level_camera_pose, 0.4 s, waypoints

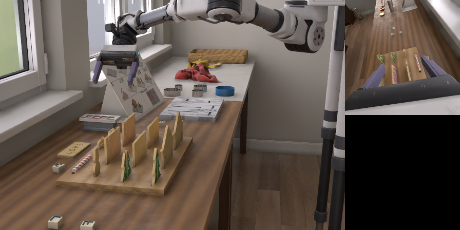R -178 252 1344, -16 64 -75, -98 0 21, 97. Base. Camera 511, 0 26 97, 100 0 0
R456563586484564425402500521097 B500500500

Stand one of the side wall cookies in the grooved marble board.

R456585590483564425402500522036
